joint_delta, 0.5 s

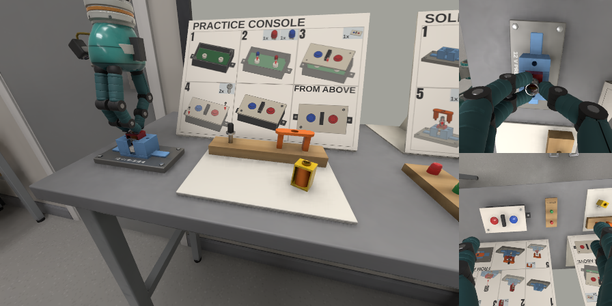R joints 126 85 -74 95 -60 115 135, 402 -309 375, 0 0 -100, 0 100 0, 126, tips 0 -75 146, 12 74 147, -12 74 147. L joints 94 74 -81 105 -82 82 51, 461 268 74, -5 2 -100, 100 1 -5, 5, tips 0 11 146, 12 -11 147, -12 -11 147. Torso joints 463. Base. Head 14 28. Camera 196 22 179, 86 21 -47, 24 -97 0

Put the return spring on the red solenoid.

L500500500500500500500504t500503500i500497500m500497500 B500500500
